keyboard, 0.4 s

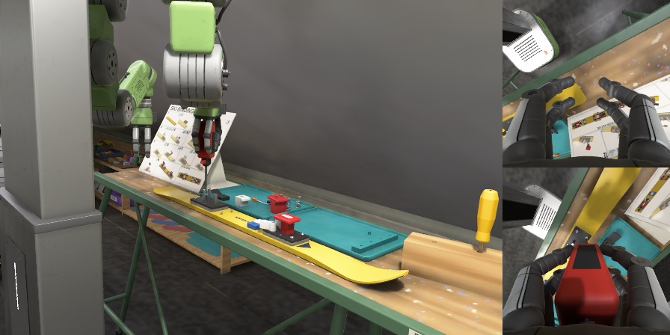R -124 212 1288, -2 100 0, 25 1 97, 35, tips 18 -24 146, 18 27 146, -18 26 146, -18 -25 146. L -353 261 1446, 0 100 0, -20 0 98, 35, tips 18 26 146, 18 -25 146, -18 -26 146, -18 25 146. Base. Camera 1249, 1 20 98, 100 -4 0

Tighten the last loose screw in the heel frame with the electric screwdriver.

R> f6 s1 x15
